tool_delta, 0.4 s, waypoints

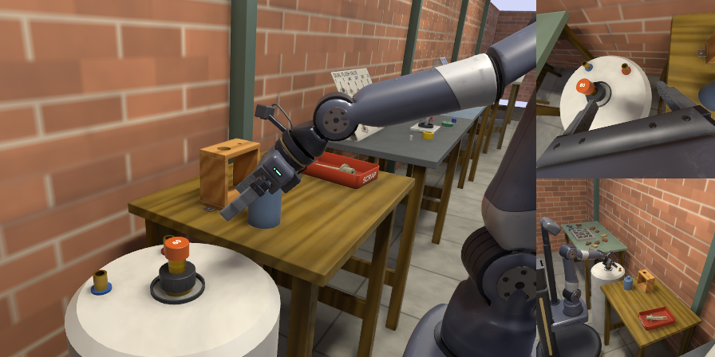R -42 277 660, -70 71 10, 14 0 99, 108. Base. Camera 402, 2 34 94, 100 -5 0

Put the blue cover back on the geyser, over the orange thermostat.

R468652462471499529500 B500500500
